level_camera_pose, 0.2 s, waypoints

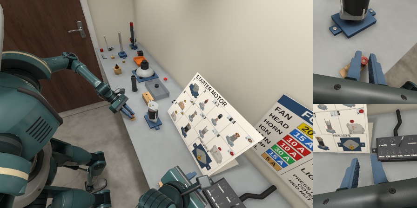R 141 476 135, 63 64 45, 58 1 -81, 24. L -127 633 528, 70 65 -30, -40 0 -92, 15. Base. Camera 673, 2 71 70, 100 -3 0
R535619284563564545558501419024 L468658382570565470460500408015 B500500500

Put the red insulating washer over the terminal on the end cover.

L472651382571564471462500407013
